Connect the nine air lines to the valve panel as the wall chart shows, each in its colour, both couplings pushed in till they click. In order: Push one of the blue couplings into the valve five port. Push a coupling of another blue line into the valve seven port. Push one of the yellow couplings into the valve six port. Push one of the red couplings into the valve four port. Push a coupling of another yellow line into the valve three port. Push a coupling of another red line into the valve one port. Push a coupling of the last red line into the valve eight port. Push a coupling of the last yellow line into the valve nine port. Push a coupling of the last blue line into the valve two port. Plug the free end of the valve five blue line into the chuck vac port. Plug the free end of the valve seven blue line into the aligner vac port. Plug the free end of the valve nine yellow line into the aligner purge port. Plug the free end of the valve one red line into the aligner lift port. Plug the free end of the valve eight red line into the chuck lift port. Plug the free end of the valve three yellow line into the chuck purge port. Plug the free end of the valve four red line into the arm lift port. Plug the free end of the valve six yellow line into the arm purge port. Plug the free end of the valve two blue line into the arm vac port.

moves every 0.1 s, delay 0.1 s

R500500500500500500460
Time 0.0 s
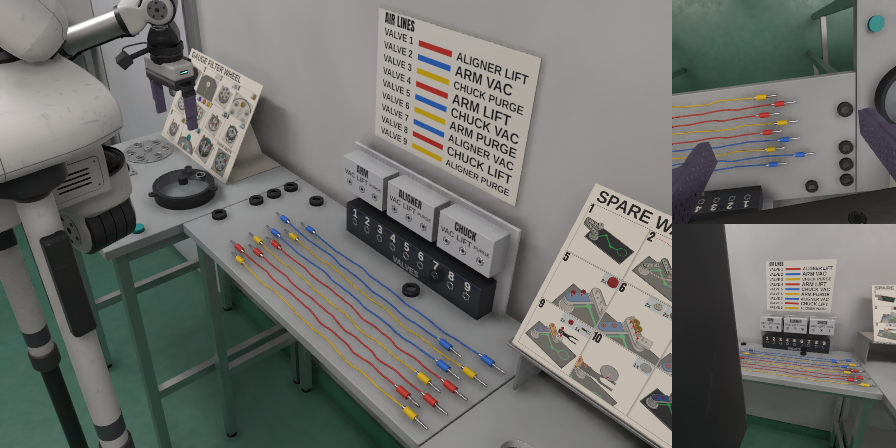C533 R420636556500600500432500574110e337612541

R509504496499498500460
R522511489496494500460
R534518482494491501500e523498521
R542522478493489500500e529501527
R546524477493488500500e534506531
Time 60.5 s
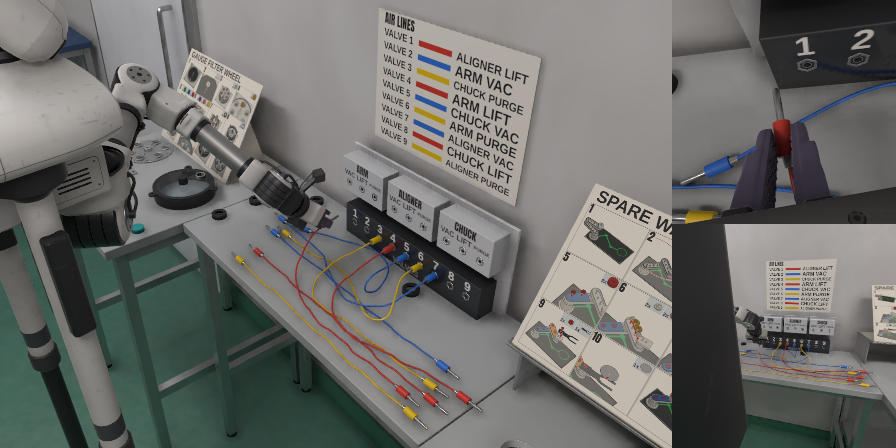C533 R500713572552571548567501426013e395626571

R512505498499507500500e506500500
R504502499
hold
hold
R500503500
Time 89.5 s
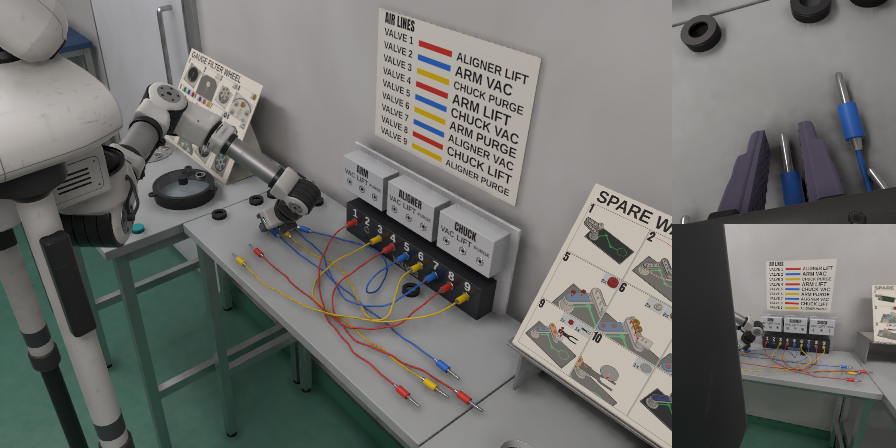C533 R459725590457571556580501560024e408636573

hold
R501501499
R504501495
R508500490
R510500487
R511500487
R509501489
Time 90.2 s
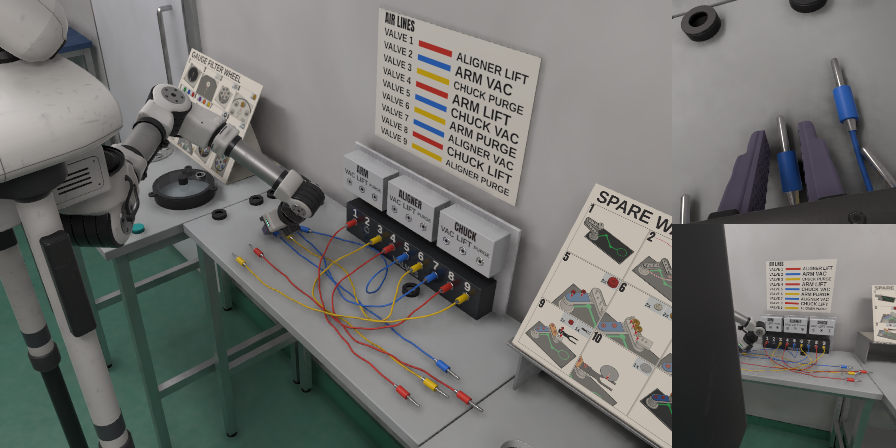C533 R462726586457571556580501560024e412638572

R508501490500500499476
R505501493
R503501497500501500500
hold
R500501500
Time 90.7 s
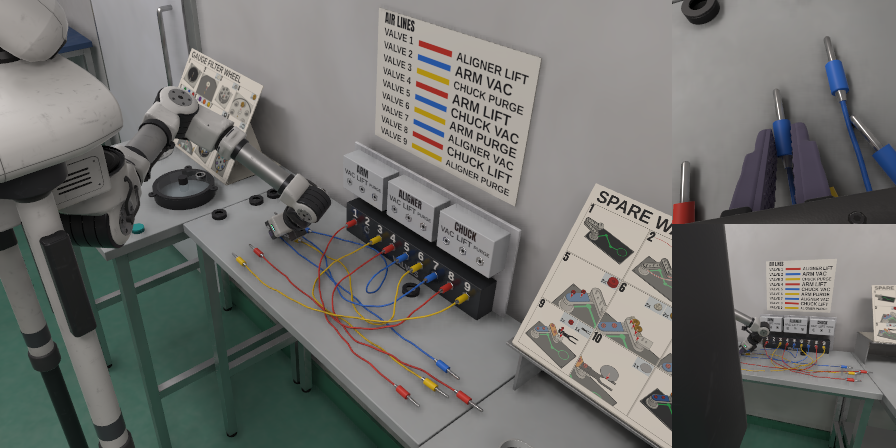C533 R464726582458570557580500560013e414638572

hold
hold
R501486500499505500500
R503471500499510500500
R508467499500514500500
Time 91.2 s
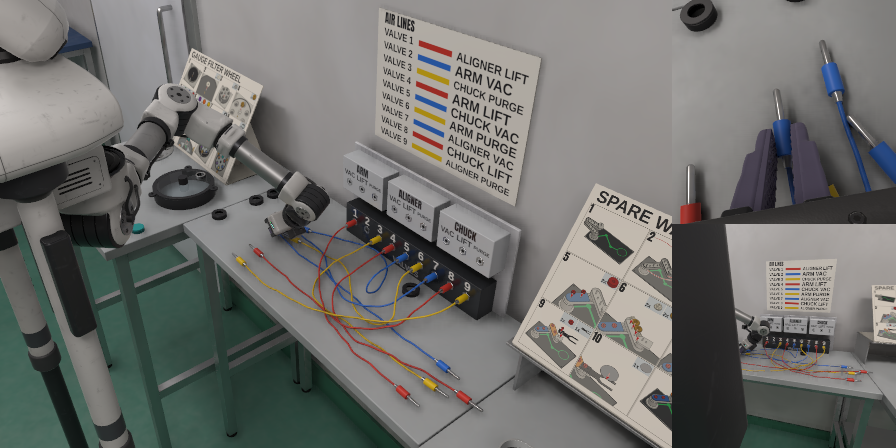C533 R465722582461571559583500555013e413637572

R513475497500517500500
R517486495500518500500
R520493493500519500500
R521497492500519500500
R521498492500519500500
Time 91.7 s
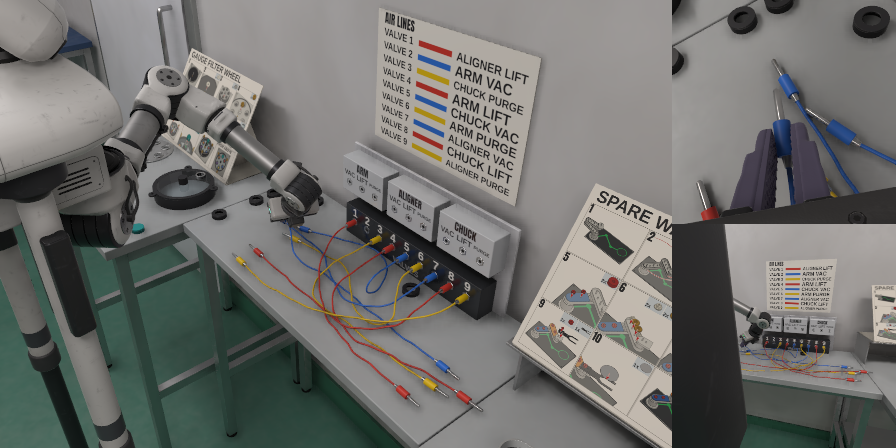C533 R474712579483571569597500523013e411626570

R521498491500519500500
R522497491500519499500
R522498491500519499500
R521498491500519500500e496501501
R521498491500519500500e493509503
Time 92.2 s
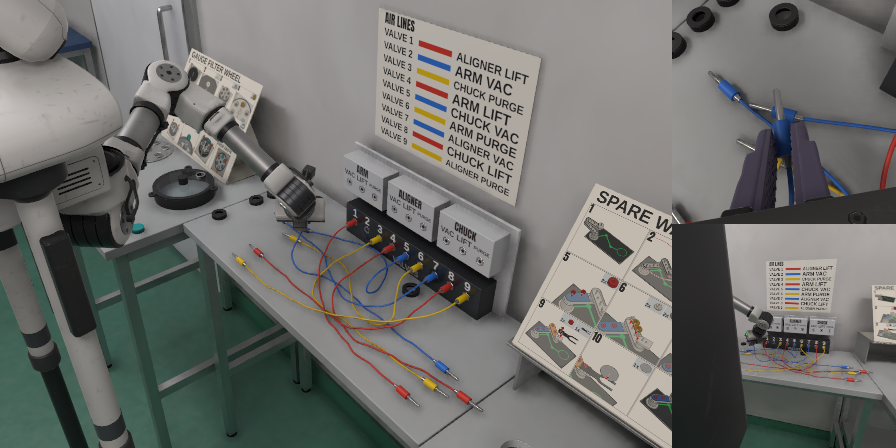C533 R485711574508570571599500488013e411624569

R521497491500518500500e492506503
R521497490500518499500e494500501
R521497490500519499500e496495499
R521498489500519500500
R521498489499519500500
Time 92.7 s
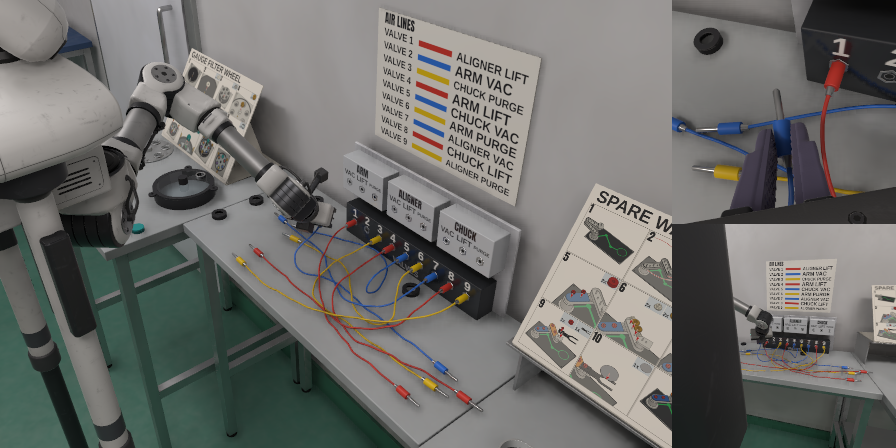C533 R495710569529570565591500459013e409624570

R521498489499519500500
R520500490500519500500
R520506491500519499500
R520513493500518499500e499506502
R517516495500515500500
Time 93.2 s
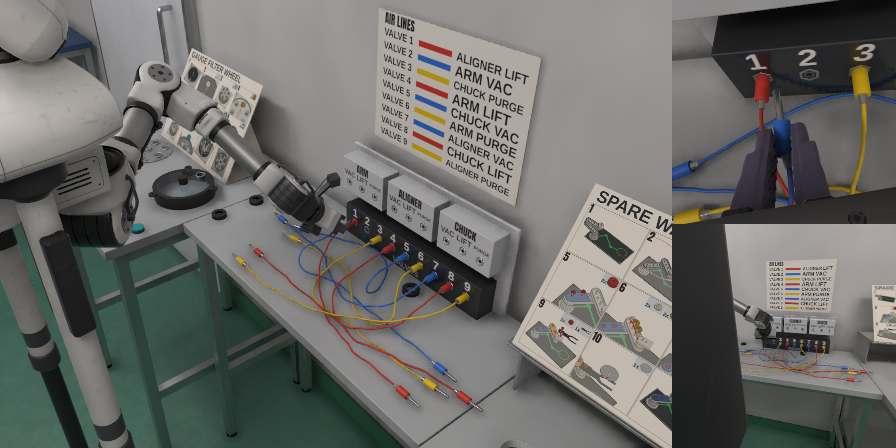C533 R506711563550570551571500430013e407624570

R513516496500512500500
R507510498499507500500
hold
hold
hold
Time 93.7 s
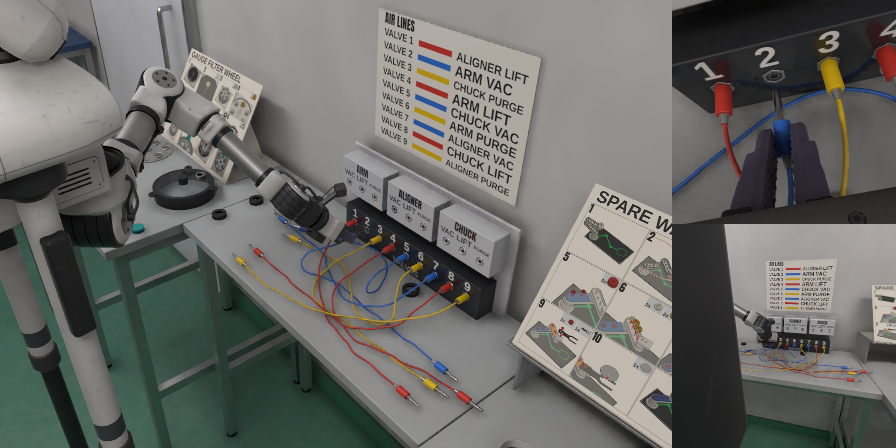C533 R511716562556571543560500420013e408627571

R501500500
R503500501
R507500504
R509500507
R510500508
R511500509
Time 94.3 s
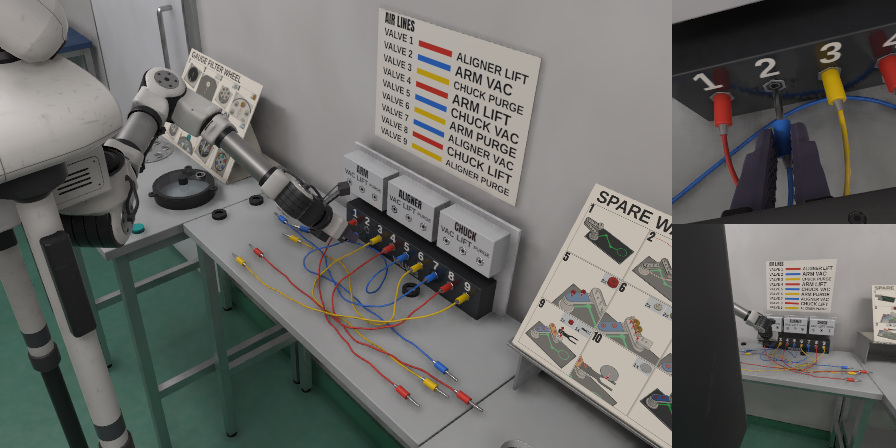C533 R513716564556571543561500420013e409628571

R511500509e507499499
R511500509e509498498
R512500510
R512500510
R510500508501500499500
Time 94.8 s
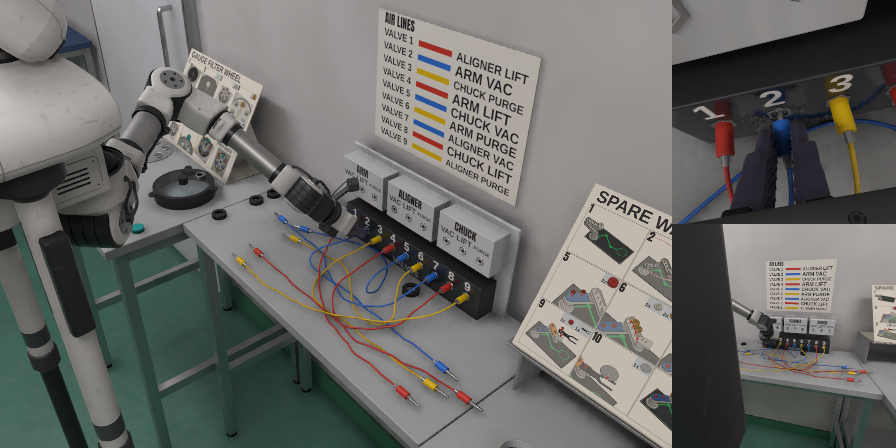C533 R518716567556572542561500421013e413627570

hold
R505500504
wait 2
R502500502
R500500499
R499500499
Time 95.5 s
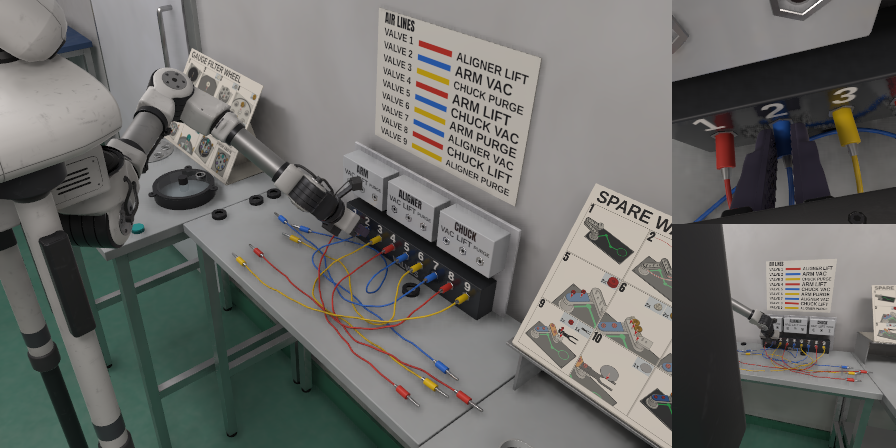C533 R520716568556571543561500420013e413628570

hold
hold
R500500499500500500515
hold
hold
hold
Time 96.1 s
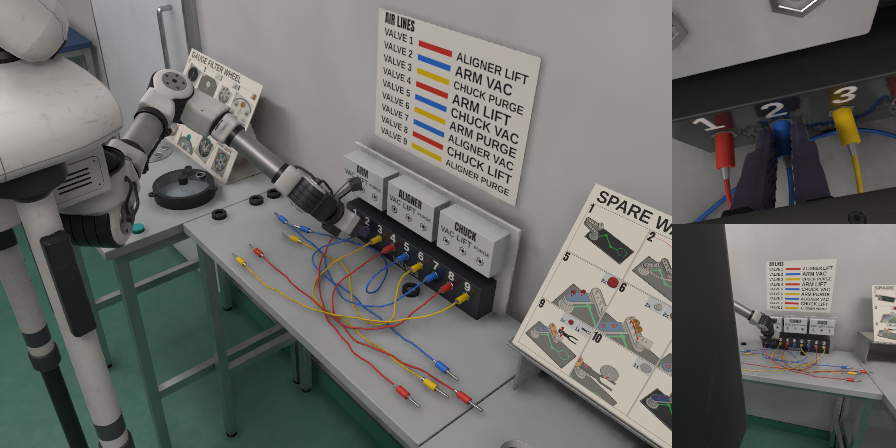C533 R520716568556571543561500421014e413628570

hold
hold
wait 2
R493486496499495500500
R486473492498490500500e491486498
R483475495498485500500e492495500
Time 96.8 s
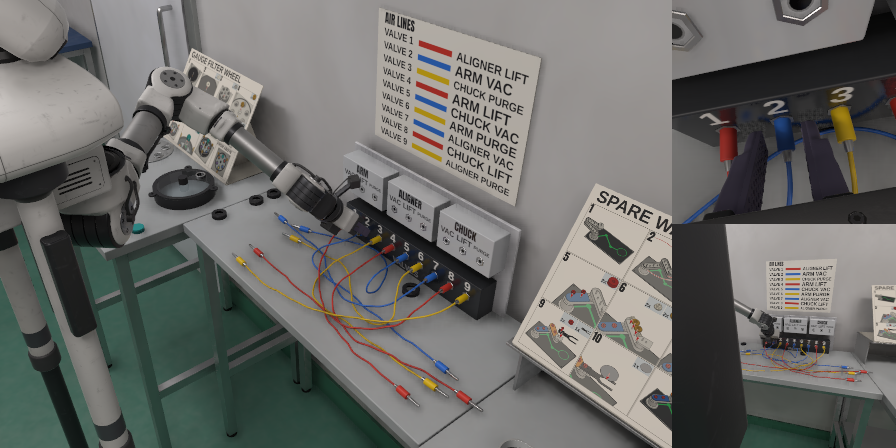C533 R518712567554571545564499424028e412627570

R485486501497483500500e497503501
R488497506497481500500e506505500
R489502508497480500500
R489503507497481501500
R489504507496481501500
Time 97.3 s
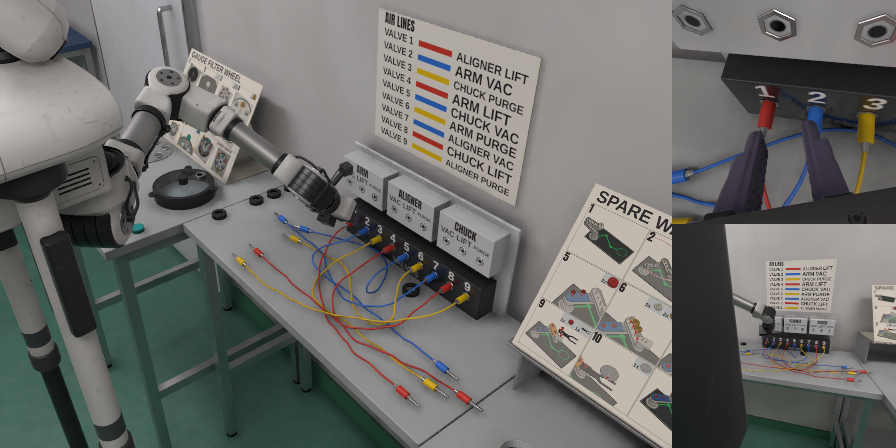C533 R510708569536574557587496451028e413627570

R489504507497481500500
R489504508497480500500
R489503507497481500500
R489503507497481500500
R489503507497481500500e508504499
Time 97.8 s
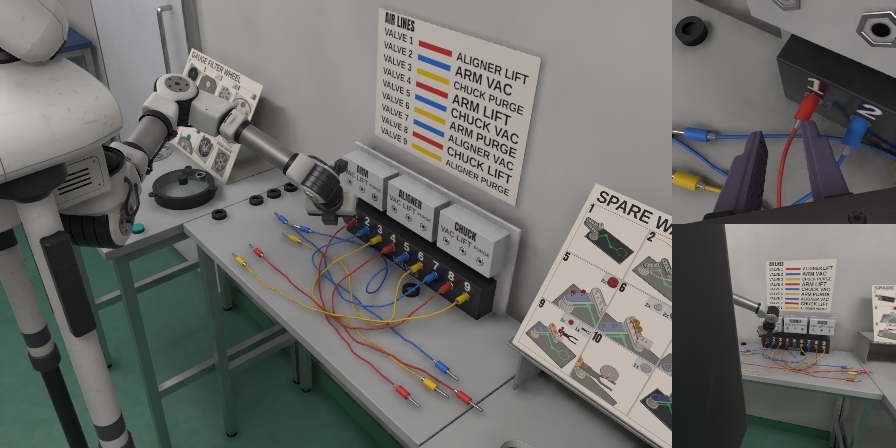C533 R504709572517578561598493481028e416631570

R489504506497481501500e508504499
R488504506497481501500e508505499
R489504506496481500500e508500498
R489503506497480500500e507498498
R489503506497480500500
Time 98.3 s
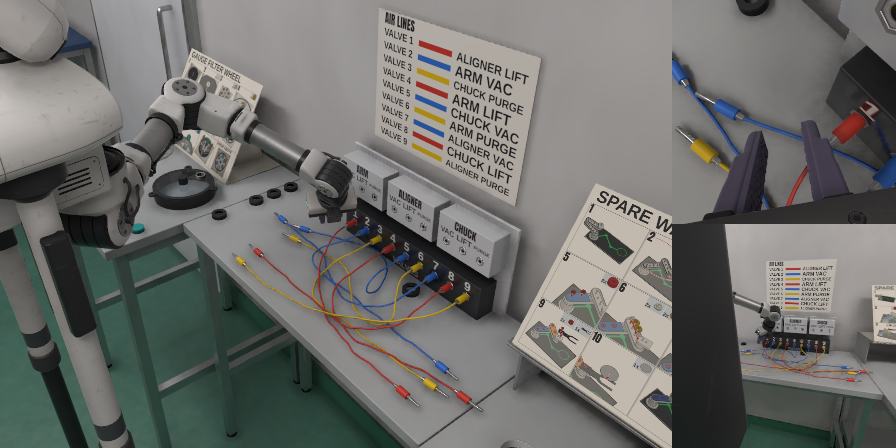C533 R499711576495582558598494517028e420632569

R489504505497481500500
R489503505497481500500
R489503505497481501500
R489504505496481500500
R490504504496481500500
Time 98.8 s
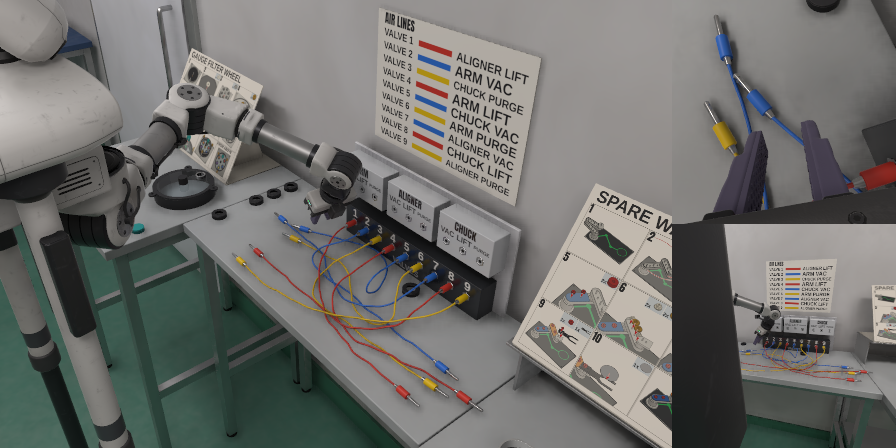C533 R492714579474585546584497554028e422636570

R490503505497481500500
R492502504498484500500
R493502503498488500500
R496501501499493500500
hold
